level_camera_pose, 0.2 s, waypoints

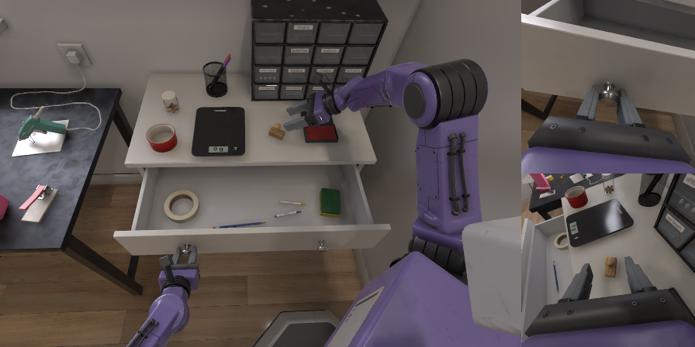R 112 619 636, -79 60 14, 18 1 98, 59. L -191 813 274, -4 51 86, 100 1 4, 34. Camera 854, 3 82 57, 100 -3 0
R528655409421560514518501598059 L452703319496551586600501504034

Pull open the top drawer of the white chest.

R524659409421560514518501598055 L452703317496552586600500504024
